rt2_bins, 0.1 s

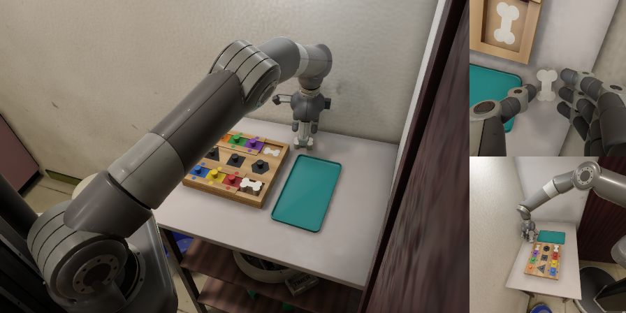R 661 392 56, -3 8 -100, 54 84 5, 34, tips 0 -30 176, 30 27 178, 0 28 178, -30 28 178. Base. Camera 234 -392 914, 16 67 -72, 93 -36 -12

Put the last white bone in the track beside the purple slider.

0 128 128 128 128 128 128 199 128 128 128 128 128 128 128 128 128 128 128 128 128 128 128
